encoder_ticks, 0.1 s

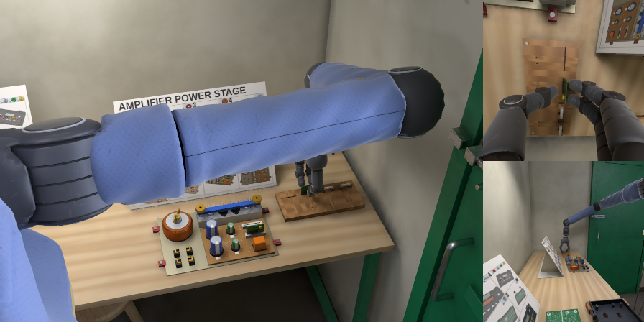R joints 64 88 -92 90 -58 -2 95, 525 -821 49, 7 0 -100, 100 -5 7, 18, tips 0 -21 176, 15 19 178, -15 19 178. Torso joints 830. Base. Camera -591 -313 1180, 73 -21 -65, -27 -96 -1
2777,3050,1006,3075,1383,2029,3123,18,0,-21,176,15,19,178,-15,19,178,830,0,0,2048

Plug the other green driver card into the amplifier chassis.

2777,3049,1006,3073,1383,2030,3128,13,0,-17,176,15,15,178,-15,15,178,830,0,0,2048
